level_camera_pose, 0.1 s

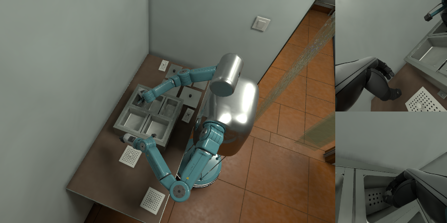R -98 1326 889, -2 100 5, -39 -5 92, 10, tips 15 33 124, 21 59 125, 4 57 125. L -147 1218 501, -18 98 10, 86 21 -47, 40, tips 15 -20 124, 21 -74 125, 5 -75 125. Base. Camera 1426, 6 86 51, 100 -7 0
R476831472498600505461495592010t500500500i500500500m500500500 L463805375482598510586521453040t500500500i500500500m500500500 B500500500

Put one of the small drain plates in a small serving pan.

R476832472498600505461495592000t501508498i499493498m500499500 L463806375483598509586520453038t500498500i500502500m500502500
